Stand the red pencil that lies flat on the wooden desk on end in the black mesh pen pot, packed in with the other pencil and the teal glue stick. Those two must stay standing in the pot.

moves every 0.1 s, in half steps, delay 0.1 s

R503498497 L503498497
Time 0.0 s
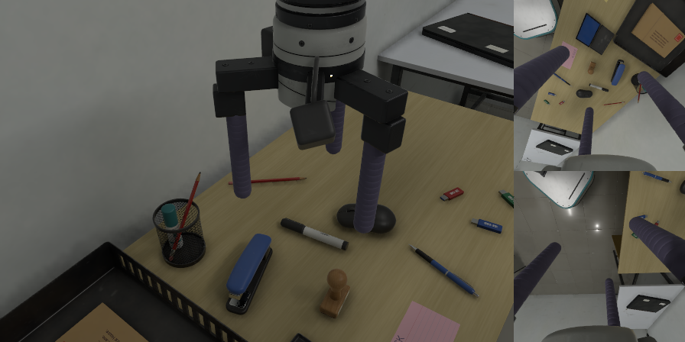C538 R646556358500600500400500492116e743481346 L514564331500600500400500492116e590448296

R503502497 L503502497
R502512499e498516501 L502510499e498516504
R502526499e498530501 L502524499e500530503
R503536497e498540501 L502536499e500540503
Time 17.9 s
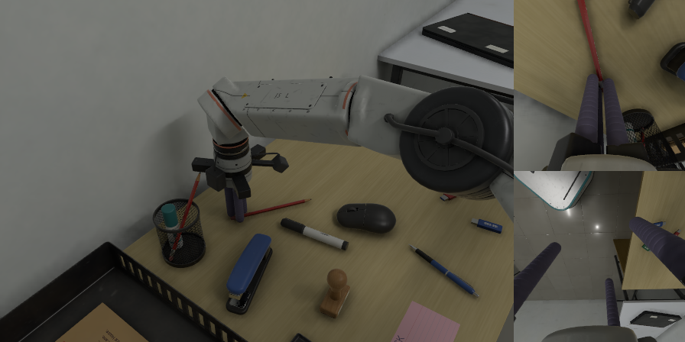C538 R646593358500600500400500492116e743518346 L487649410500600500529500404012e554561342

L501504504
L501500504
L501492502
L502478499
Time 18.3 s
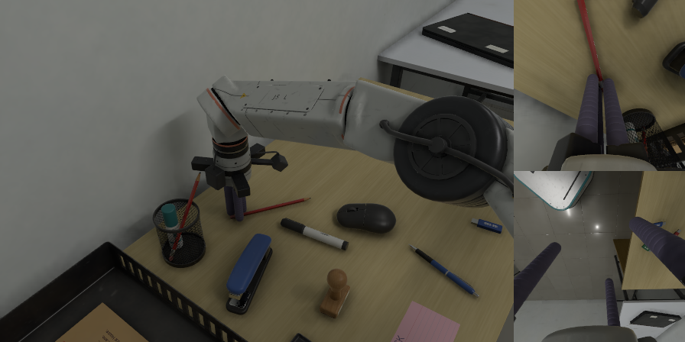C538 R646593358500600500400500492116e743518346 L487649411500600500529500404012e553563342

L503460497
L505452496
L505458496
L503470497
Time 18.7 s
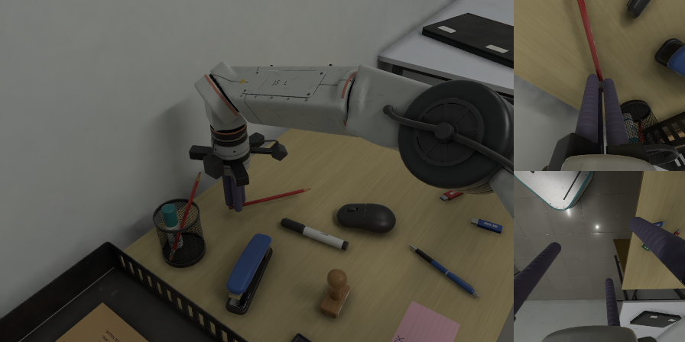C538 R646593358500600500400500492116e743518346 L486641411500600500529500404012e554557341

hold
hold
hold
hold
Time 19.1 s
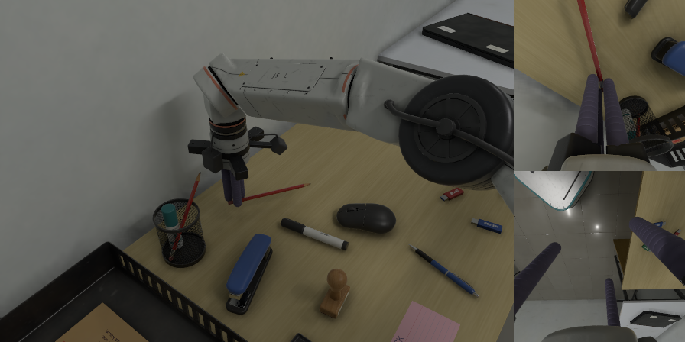C538 R646593358500600500400500492116e743518346 L486640411500600500529500404012e554557341

L503480495
L502462496
L498446494499502511500
L494436489496502521500e549456517
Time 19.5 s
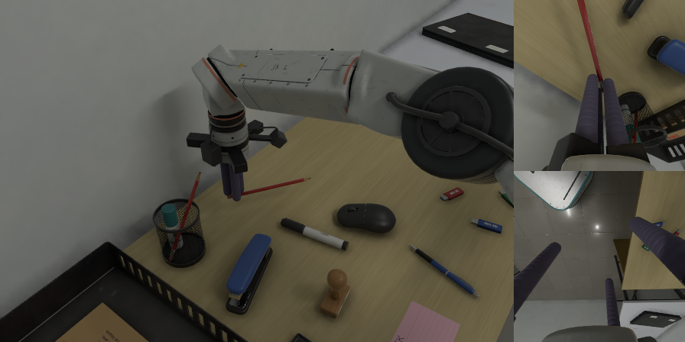C538 R645593358500600500400500492116e743518346 L485633411497600499529500404012e556552341

L492428491495502529500e565452520
L487430487493504536500e572456519
L482430484493504539500e575466519
L478430482494504538500e572476516
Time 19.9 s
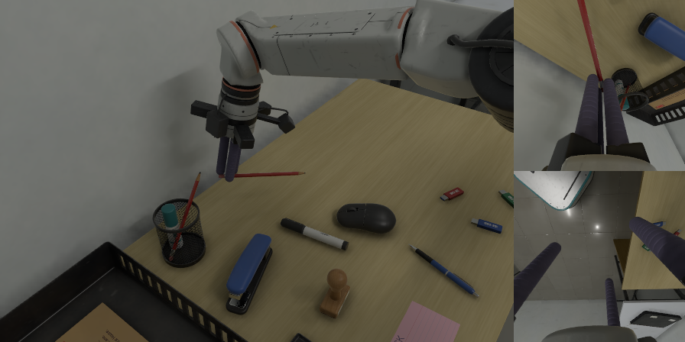C538 R646593358500600500400500492116e743518346 L482618409472596496526503403012e572540345

L475430479494504538500
L474430477493504539500
L473432476493504539500
L472434474494504538500
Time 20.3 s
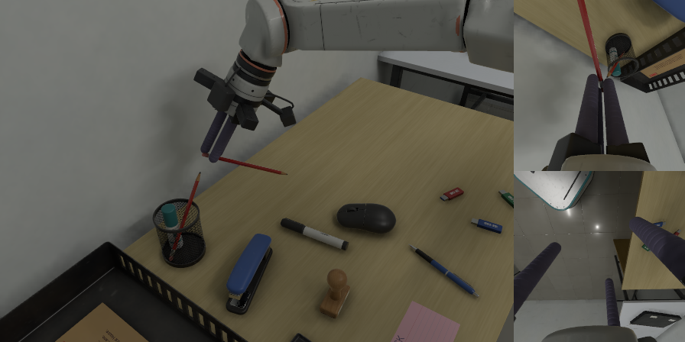C538 R646593358500600500400500492116e743518346 L476603404447584494521506402012e587536348

L469434471494502538500
L466436468493502539500
L465440466493504539500
L464442465493504539500
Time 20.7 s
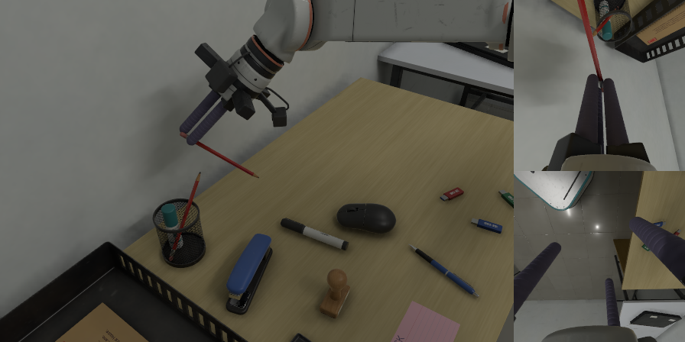C538 R646593358500600500400500492116e743518346 L468590398425566492517507402012e599538350

L463442463494502538500e537546517
L461448462494502538500
L459452459493504539500
L459456456493504536500
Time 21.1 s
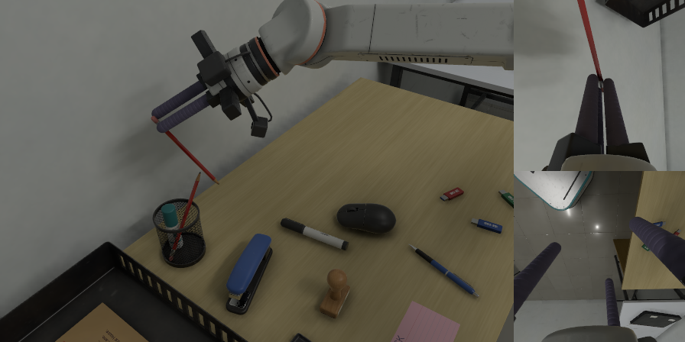C538 R646593358500600500400500492116e743518346 L459579390409542492512507401012e606547353

L458466454495502532500
L461476455496502527500
L469490461498502517500
L480498472
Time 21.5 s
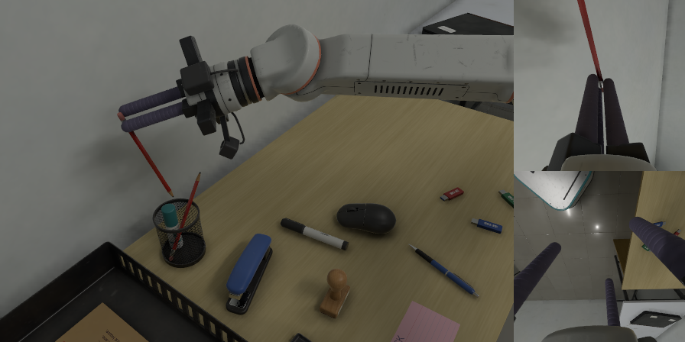C538 R646593358500600500400500492116e743518346 L451574381403524492509506401012e606555354

L489500483
L495500491
L501500494
L502498496
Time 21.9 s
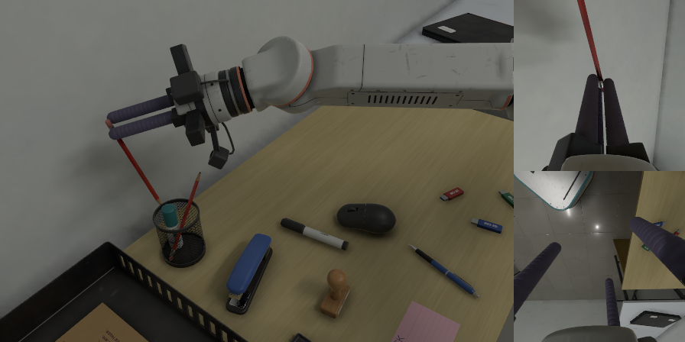C538 R646593358500600500400500492116e743518346 L449574379403524493509506401012e605556355

hold
hold
L506524501
L511552504
L515570506
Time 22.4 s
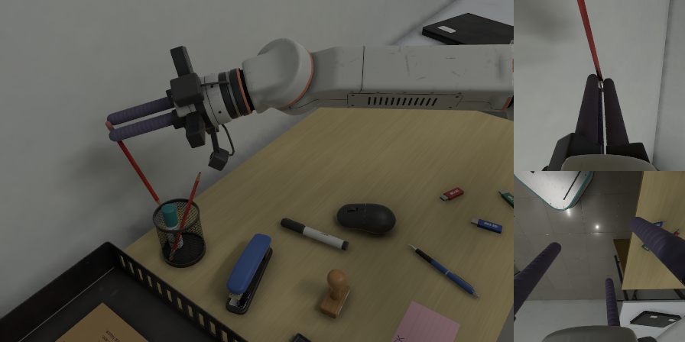C538 R646593358500600500400500492116e743518346 L449579379403524492509506401012e605560355

L518572506
L519572505
L521570504
L520566502500498500500
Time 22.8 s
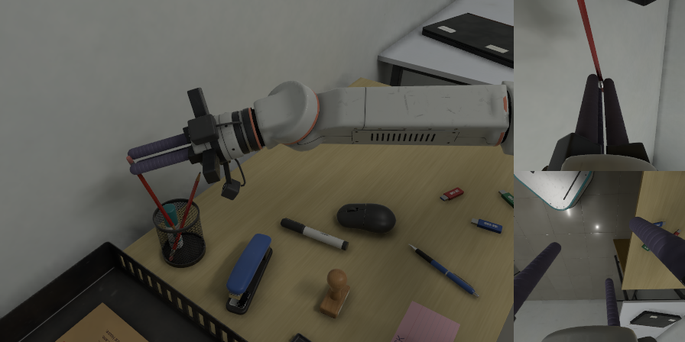C538 R646593358500600500400500492116e743518346 L453595381403523492509506401012e609572356

L517560502
L513546503
L511532501
L507520499
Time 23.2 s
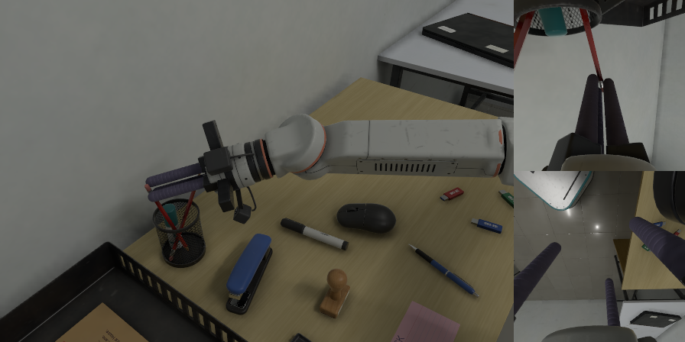C538 R646593358500600500400500492116e743518346 L456607382403523492510506401012e610581355

L504512499
hold
hold
L503496497
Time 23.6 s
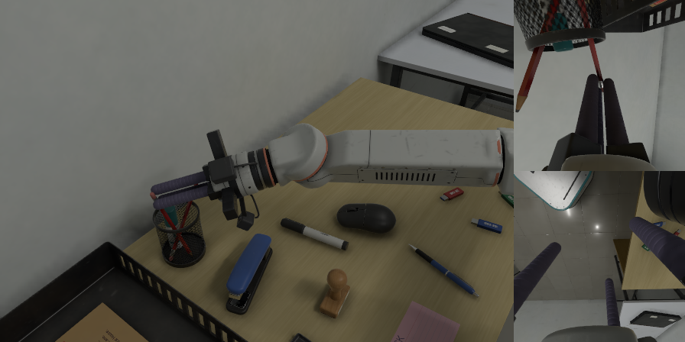C538 R646593358500600500400500492116e743518346 L456610382403524492510506401012e610582355

hold
L502496499500500500518
hold
hold
hold
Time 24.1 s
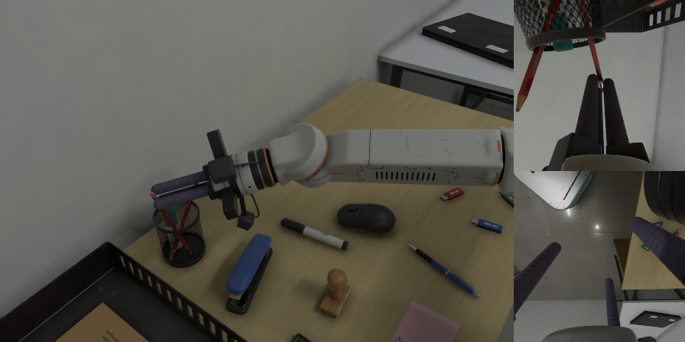C538 R646593358500600500400500492116e743518346 L456610382403524492510506401019e610582355

hold
hold
hold
hold
Le498486501
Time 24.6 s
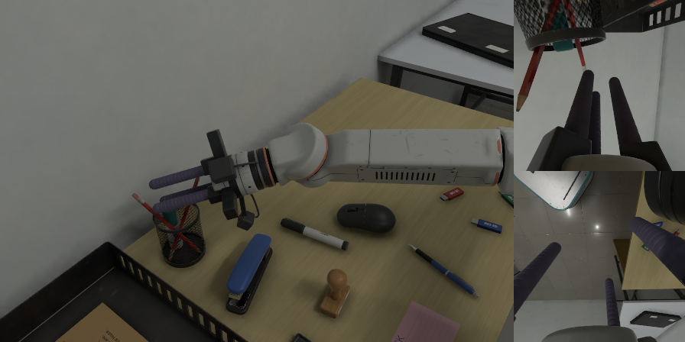C538 R646593358500600500400500492116e743518346 L456610382403524492510506401030e610582355

Le497476503
Le493476503
Le494476502
Le496478501
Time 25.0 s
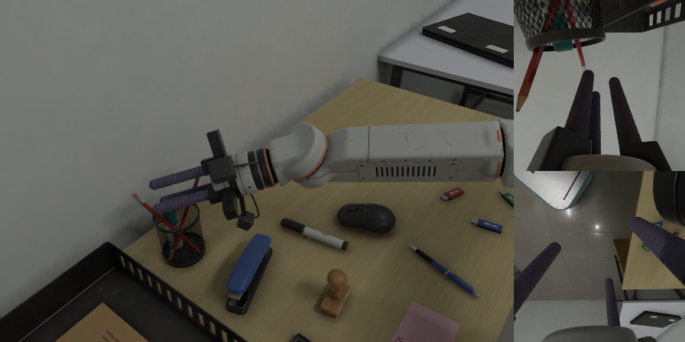C538 R646593358500600500400500492116e743518346 L456610382403524491510506401030e609576355

Le491480502
Re498502501 Le493480501
L503498497e496480501
Le496480501
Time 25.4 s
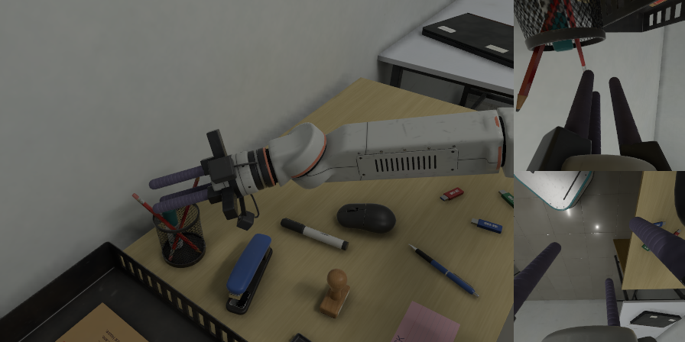C538 R646593358500600500400500492116e743518346 L456610382403524492510506401030e609573356

Re497498503 Le490480500
Re497500500 Le490478500
Le492478499
Le487478500
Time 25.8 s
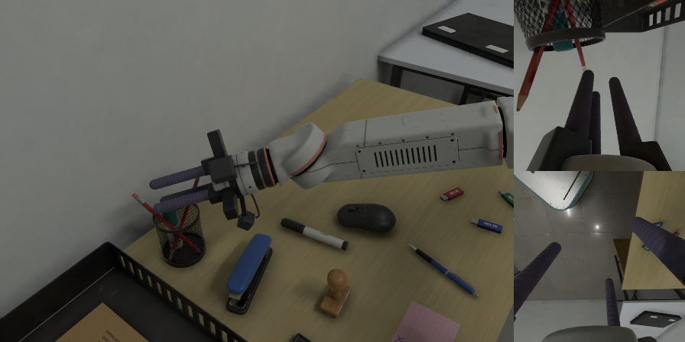C538 R646593358500600500400500492116e743517346 L457610382403524492510506401030e607566356

Le489476499
Le489478499
Le490476498
Le486478498
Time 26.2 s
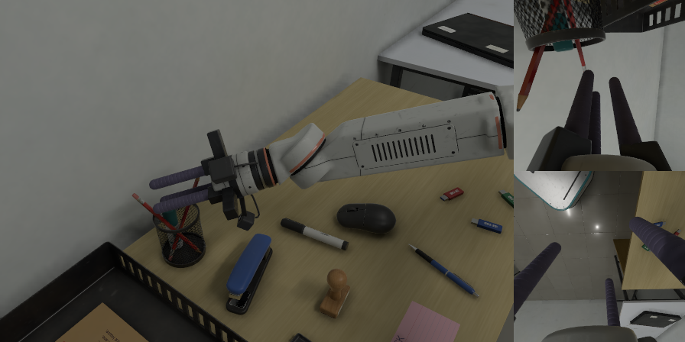C538 R646593358500600500400500492116e743517346 L457610382403524492510506401030e605561355

Le483478498
L502498499e486474496
Le483472495
Le481472495
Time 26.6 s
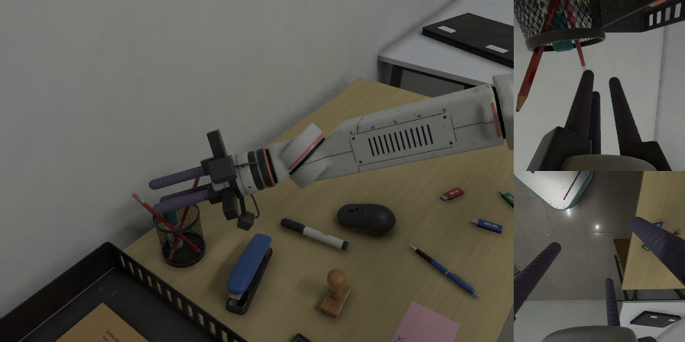C538 R646593358500600500400500492116e743517346 L457610382403524492510506401030e602555354

L513492497e493472495
L537484501e518470493
L561468505500500500525e540458489
L572450504e553450483
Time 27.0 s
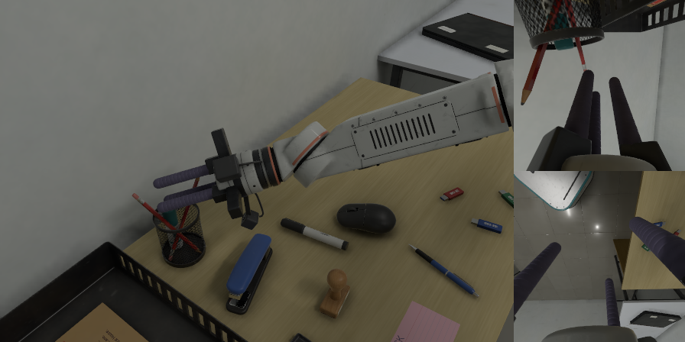C538 R646593358500600500400500492116e743517346 L462609382403524492510506401030e607548353

L572434504500500500540e554442477
L565426501500500500540e546438474
L547436501500498500540e526442474
L522466498500498500527e495454481
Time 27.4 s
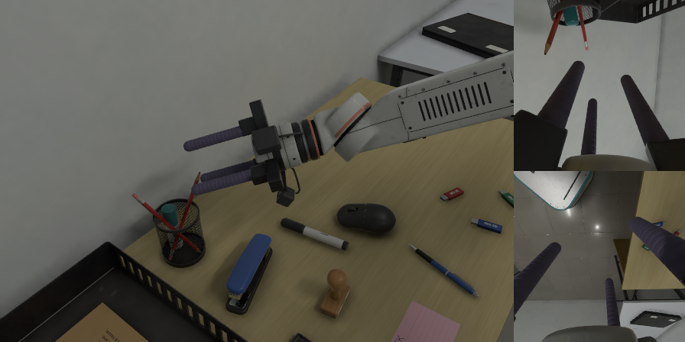C538 R646593358500600500400500492116e742517346 L476594384403523493509506401076e617535347

Le474464487
Le466468489
Le464468488
Le463468486
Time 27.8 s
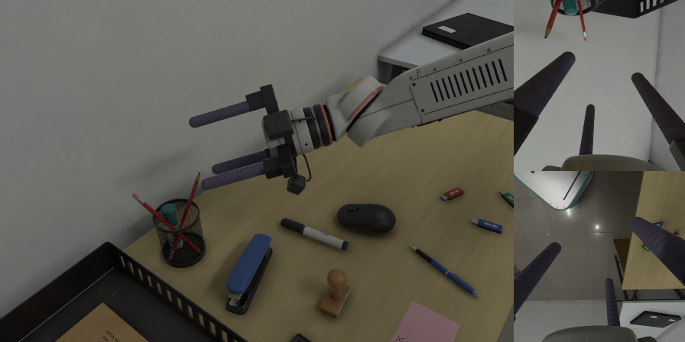C538 R646593358500600500400500492116e743517346 L478593384403524492510506401098e611527344

L503494497500500500518e460466486
L509482498e473466483
L517462499e497468480
L517462499e505478483
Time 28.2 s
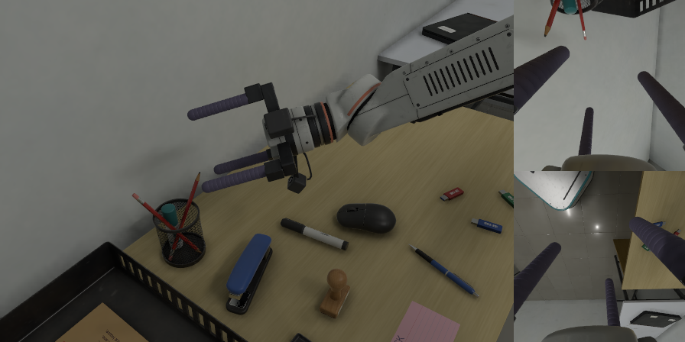C538 R646593358500600500400500492116e743517346 L479590384403524492510506401116e607519340

L510478500
hold
hold
hold
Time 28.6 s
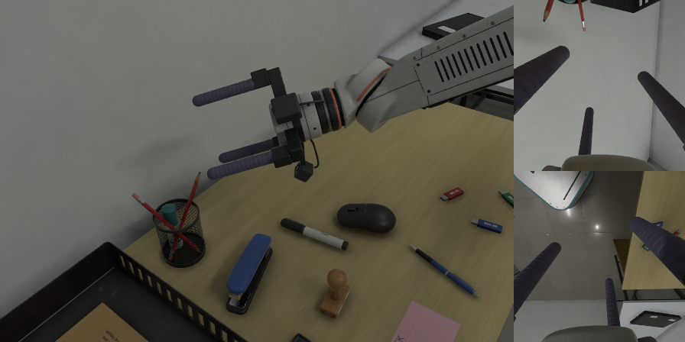C538 R646593358500600500400500492116e743517346 L480586384403524492510506401116e608517339

hold
hold
hold
hold
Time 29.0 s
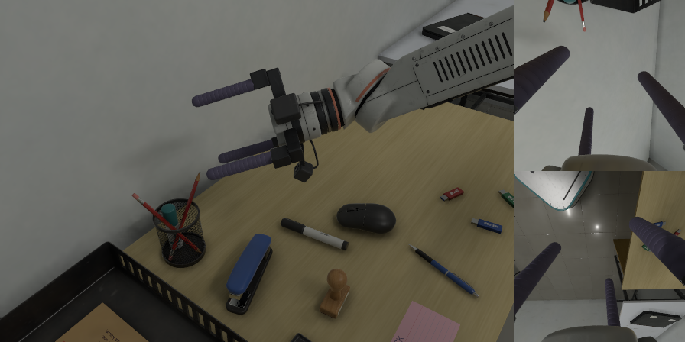C538 R646593358500600500400500492116e743517346 L480586384403524492510506401116e608517339

hold
hold
hold
hold
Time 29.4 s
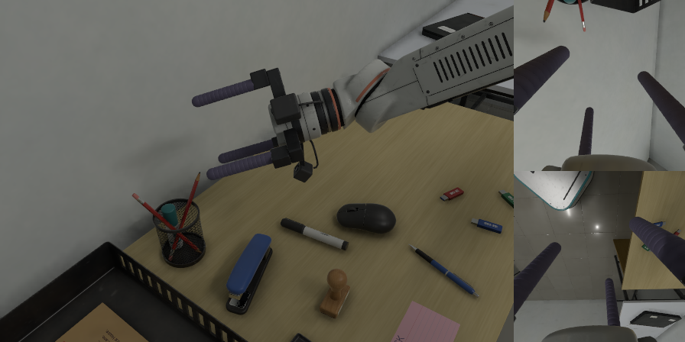C538 R646593358500600500400500492116e743517346 L480586384403524492510506401116e608517339

done
